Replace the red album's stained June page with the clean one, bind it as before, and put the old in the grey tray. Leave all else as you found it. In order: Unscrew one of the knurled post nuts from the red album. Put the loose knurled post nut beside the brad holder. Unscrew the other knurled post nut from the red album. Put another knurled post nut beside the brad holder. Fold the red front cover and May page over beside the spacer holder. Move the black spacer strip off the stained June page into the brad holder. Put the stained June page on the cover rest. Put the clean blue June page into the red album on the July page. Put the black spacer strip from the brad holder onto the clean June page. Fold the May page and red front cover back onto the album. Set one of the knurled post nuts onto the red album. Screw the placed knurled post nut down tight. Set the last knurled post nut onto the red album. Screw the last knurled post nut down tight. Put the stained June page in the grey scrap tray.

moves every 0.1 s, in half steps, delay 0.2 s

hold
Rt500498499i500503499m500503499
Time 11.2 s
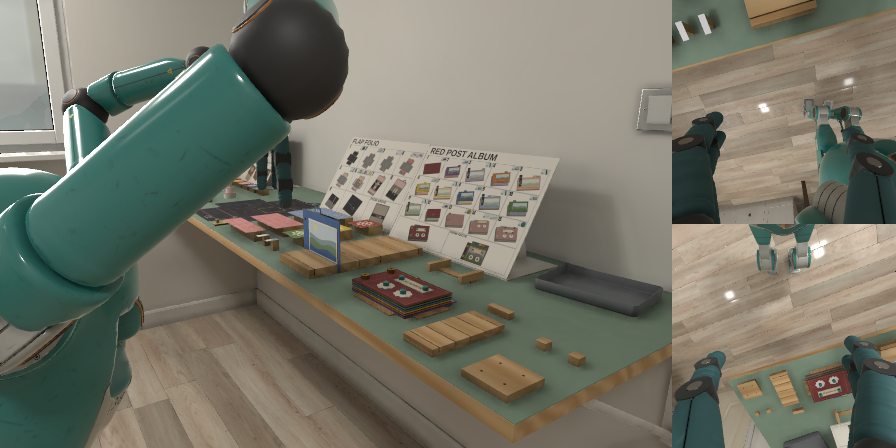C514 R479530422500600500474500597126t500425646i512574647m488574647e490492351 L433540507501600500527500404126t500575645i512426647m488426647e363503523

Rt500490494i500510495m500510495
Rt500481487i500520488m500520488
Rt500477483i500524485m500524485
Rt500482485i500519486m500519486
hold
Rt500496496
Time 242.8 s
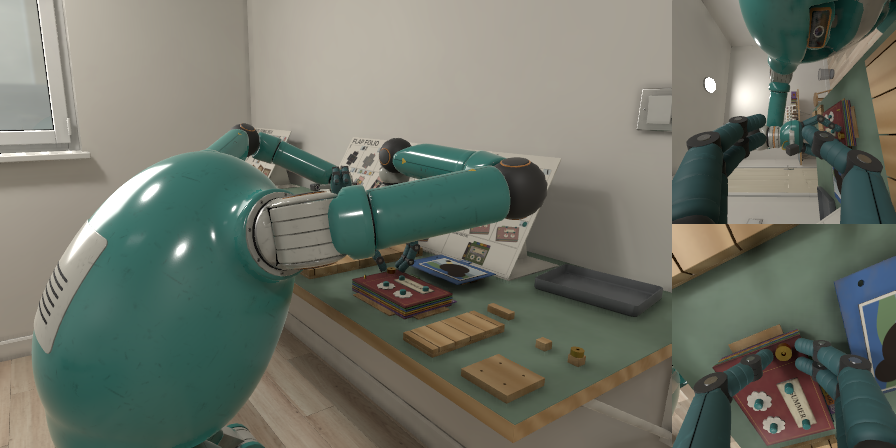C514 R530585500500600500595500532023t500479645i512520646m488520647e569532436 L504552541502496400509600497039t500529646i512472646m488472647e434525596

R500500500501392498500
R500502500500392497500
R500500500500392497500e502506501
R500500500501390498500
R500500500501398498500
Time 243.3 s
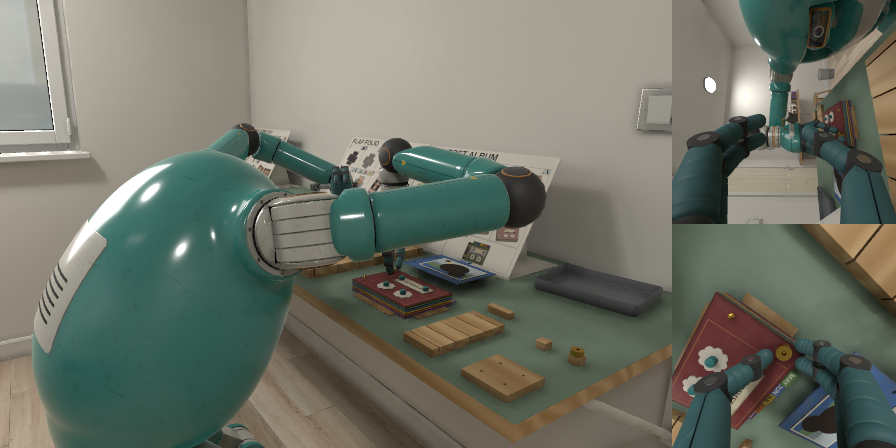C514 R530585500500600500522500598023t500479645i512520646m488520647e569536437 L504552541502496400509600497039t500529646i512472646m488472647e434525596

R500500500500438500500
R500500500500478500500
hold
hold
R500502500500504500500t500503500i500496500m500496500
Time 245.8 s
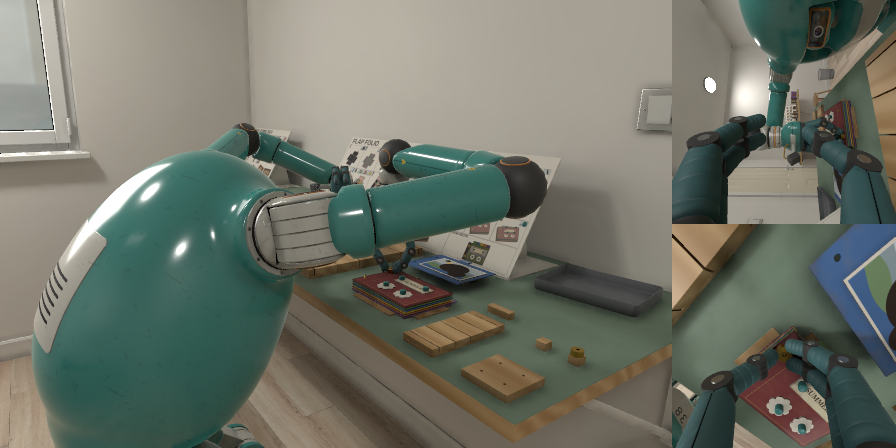C514 R530586500500600500598500479006t500485645i512509646m488509646e569531436 L504552541502496400509600497039t500529646i512472646m488472647e434525596

R500502500499608502500t500509496i500493497
R500502500499608502500t500506498i500495498m500496499
R500500500499606502500e498484496
R500500500499606502500m500495498
R500502500499608502500i500496498
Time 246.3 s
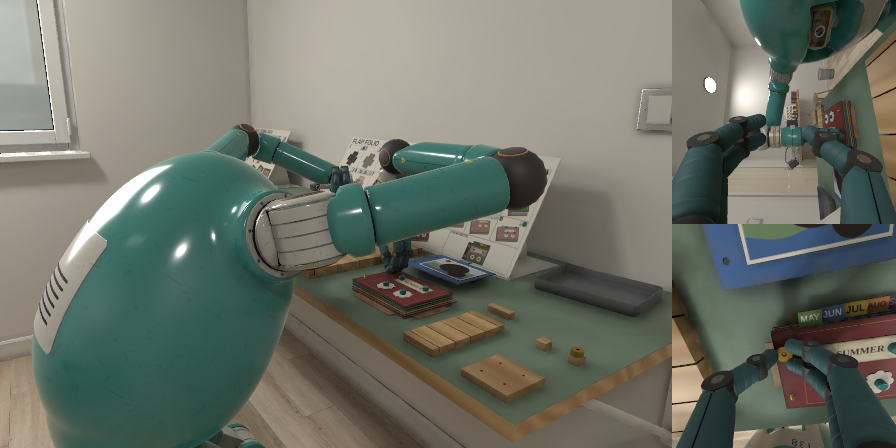C514 R530586500500600500533500406007t500485645i512509646m488510647e568528435 L504552541502496400509600497039t500529646i512472646m488472647e434525596

R500502500499608502500
R500500500499608502500e494482501
R500500500499608502500
R500500500499608502500
R500502500499608502500
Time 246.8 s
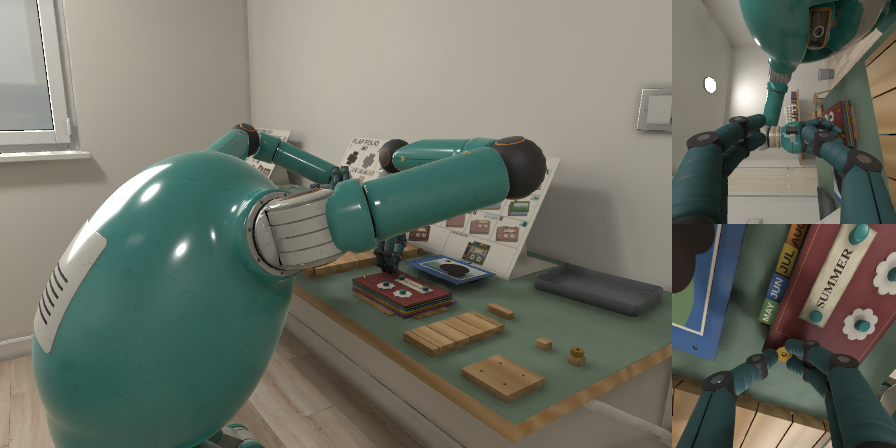C514 R530586500500600500438500422007t500485645i512509646m488510647e567524435 L504552541502496400509600497039t500529646i512472646m488472647e434525596

R500502500499608502500e496484499
R498500499499608502500t500508497i500496499
R498500499499608502500t500509496i500495498m500493497
R499502502499608502500t500509496e494484501
R500502503499602502500t500503499i500501500m500495498
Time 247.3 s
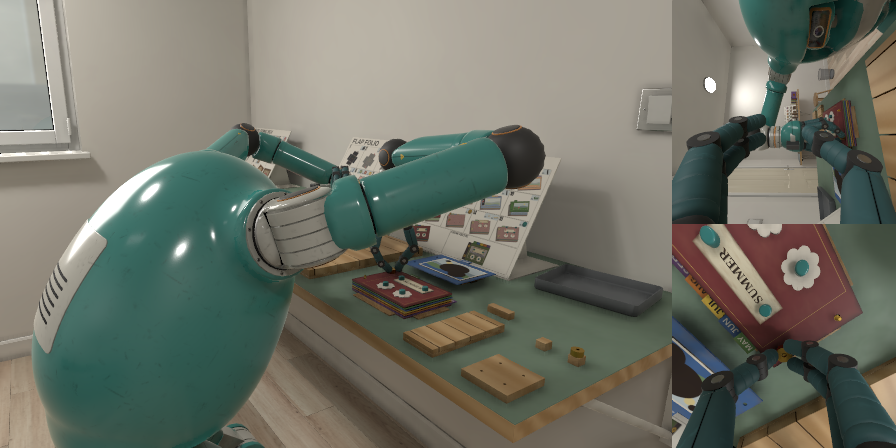C514 R530585500500600500401500512006t500486645i512507645m488511647e566520435 L504552541502497400509600497039t500529646i512472646m488472647e434525596

R500502503502564501500
hold
R500504500500504500500
hold
hold
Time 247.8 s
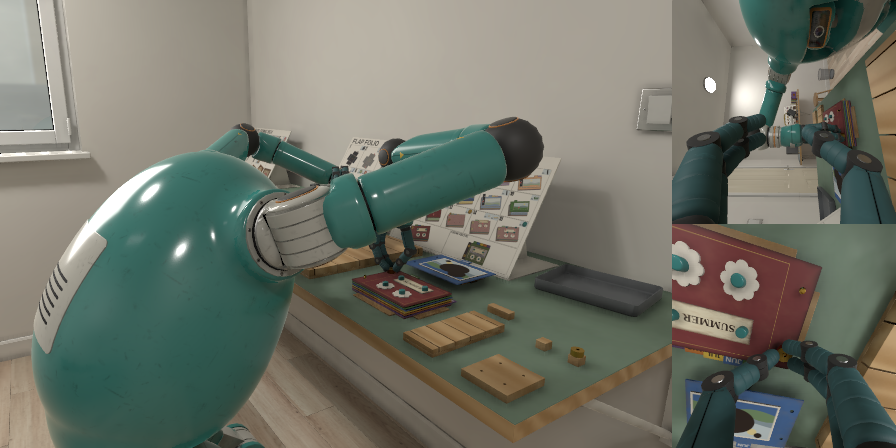C514 R530585500500600500424500565005t500486645i512506645m488511647e565517434 L504552541502497400509600497039t500529646i512472646m488472647e434525596

Rt500502500m500496499
Rt500501500i500500501m500499500
Rt500499500i500501500m500501500
Rt500498500i500503500m500502500
Rt500497500i500504500m500503500
Rt500496500i500506501m500504500
Rt500490500i500515501m500511499
Ri500516502m500509500
Rt500496500i500510501m500506500
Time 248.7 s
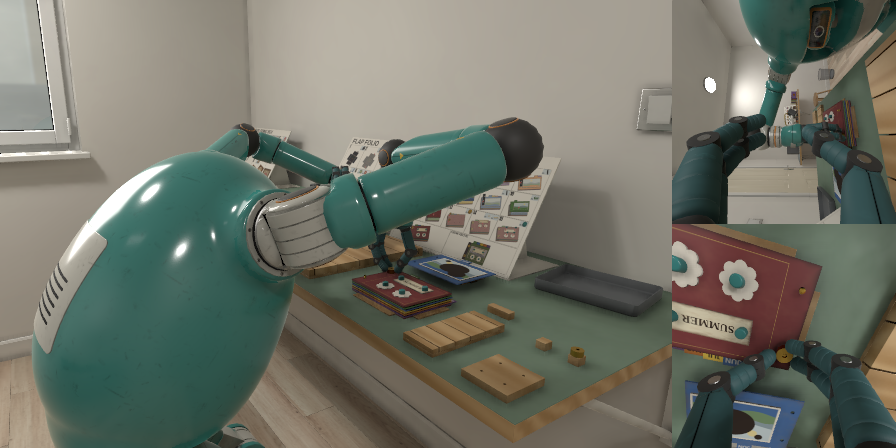C514 R530586500500600500425500566014t500482645i512511645m488515647e565517434 L504552541502496400509600497039t500529646i512472646m488472647e434525596

hold
hold
hold
R500486500t500499501i500501501m500501500
R501468498500496500500
R508446489500478500500m500501500
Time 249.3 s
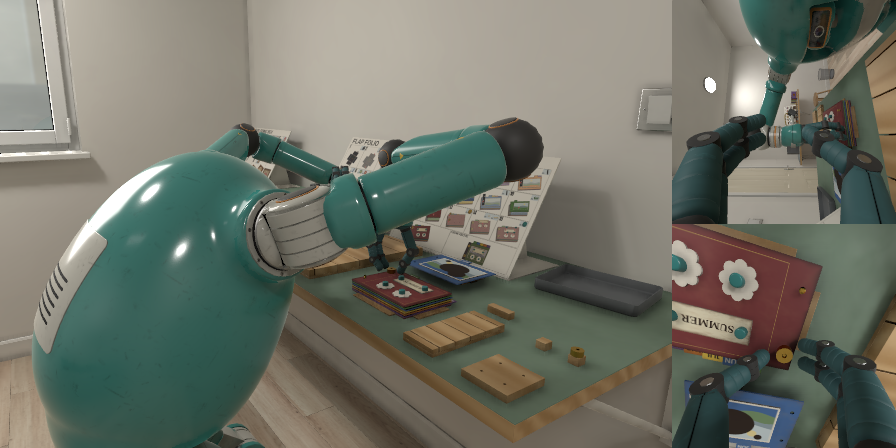C514 R530586500500600500424500565030t500476645i512523646m488523647e565517435 L504552541502496400509600497039t500529646i512472646m488472647e434525596

R519436475500460500500
R541454446501454498500
R560478418501452498500e503504397
R570496405498452499500e500514382
R570502405498452499500e491518383
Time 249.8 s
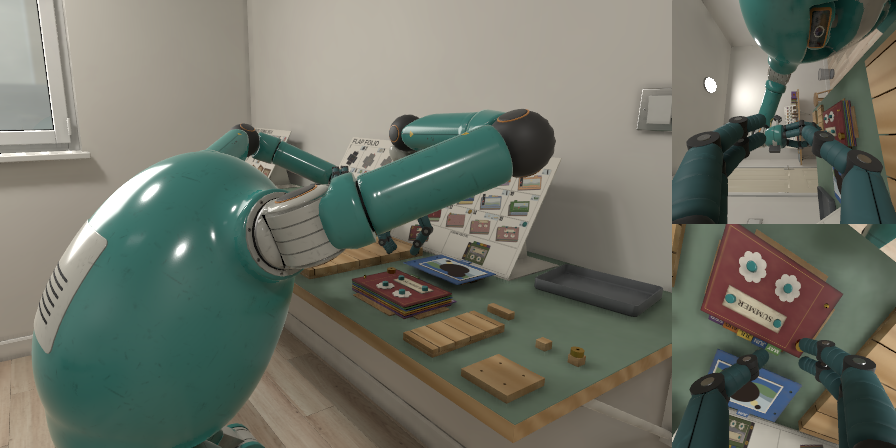C514 R537573491500600501409500541032t500474646i512524647m488524647e565514425 L504552541502496400509600497039t500529646i512472646m488472647e434525596

R570504405498452499500
R570504405500452497500
R571504403500452497500
R570504405498452499500
R570504405498450499500
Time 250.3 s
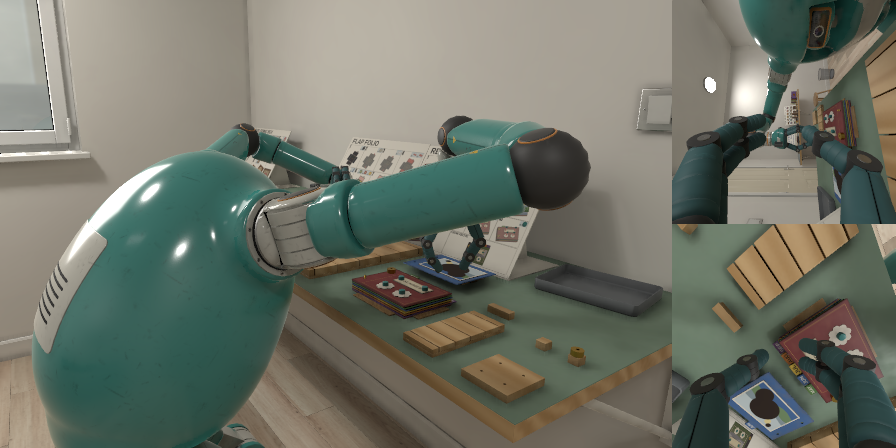C514 R556573465500600501400500497032t500474646i512524647m488524647e561519393 L504552541502496400509600497039t500529646i512472646m488472647e434525596

R571504406500450497500
R570502405500452497500
R570502405500452497500
R570504405500452497500
R569506406497452498500
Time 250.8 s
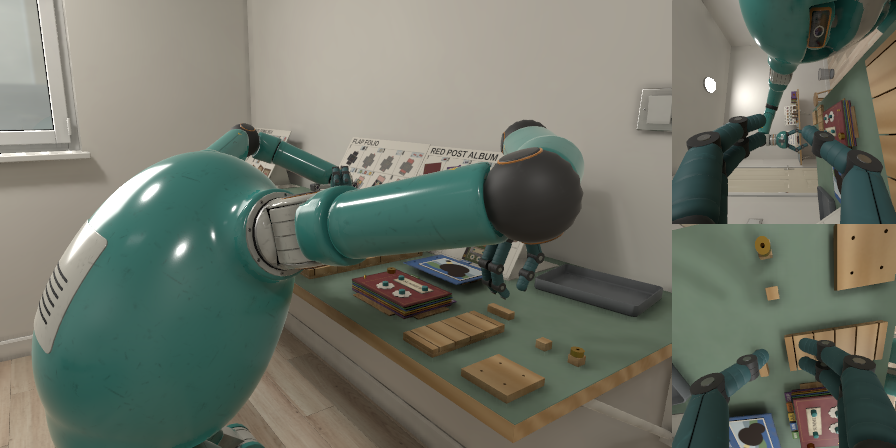C514 R575574438500600501412500453032t500474646i512524647m488524647e548523370 L504552541502496400509600497039t500529646i512472646m488472647e434525596

R562516419497454498500
R548528436500458497500
R527532465500474497500
R510528487
R501518498
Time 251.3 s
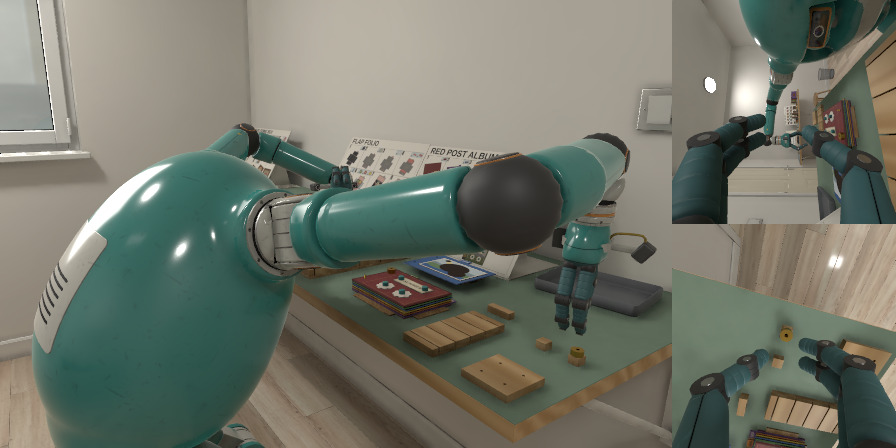C514 R590579416500600501438500422032t500474646i512524647m488524647e540523362 L504552541502497400509600497039t500529646i512472646m488472647e434525596

R499508502500500500500
hold
hold
hold
R500506500t500503499i500498499m500498499
R500514500t500507498i500495499m500495499
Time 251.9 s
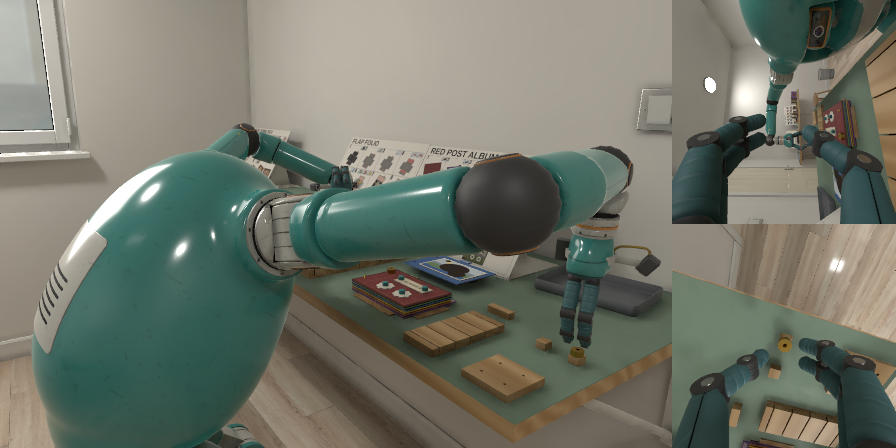C514 R591582416500600500439500421032t500474646i512524647m488524647e539523361 L504552541502496400509600497039t500529646i512472646m488472647e434525596

R502524501t500503499i500498499m500499499
R500532503t500505499i500496499m500496499
R499528502t500501500i500499500m500500501
R500518500t500504499i500497500m500497500
Rt500497501i500501501m500501501
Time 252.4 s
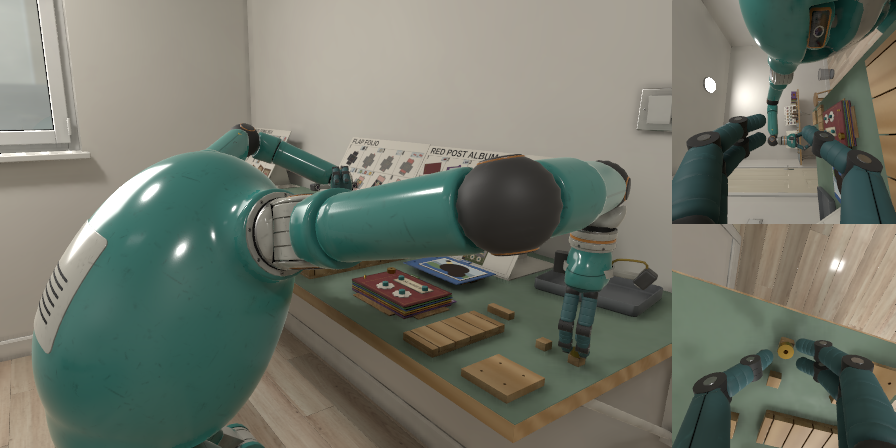C514 R590588416500600500439500421023t500480644i512520646m488520645e540523361 L504552541502496400509600497039t500529646i512472646m488472647e434525596

hold
R500500500
hold
Rt500504500i500496500m500496500
Ri500495500m500495500
Rt500505500i500495500m500495500
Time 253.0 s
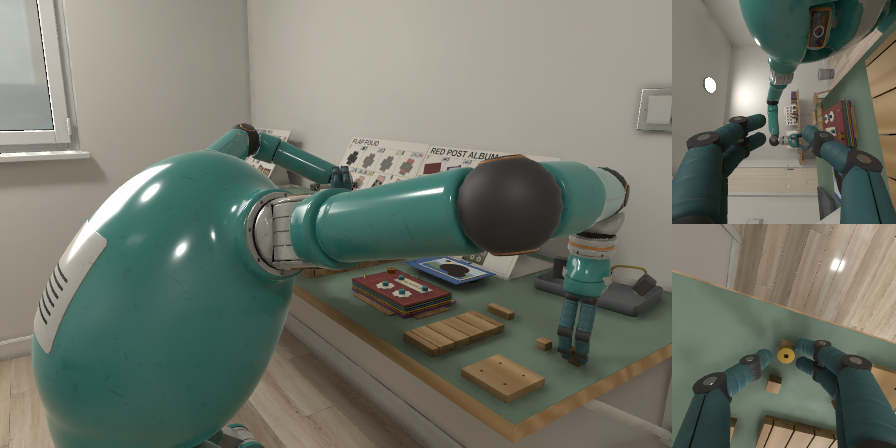C514 R591589416500600500439500421025t500478645i512520647m488521647e540524361 L504552541502496400509600497039t500529646i512472646m488472647e434525596

Rt500504500i500495500m500495500
Rt500504500i500495500m500495500
Rt500505500i500495500m500495500
Ri500495500m500495500
Rt500501499i500498499m500499499
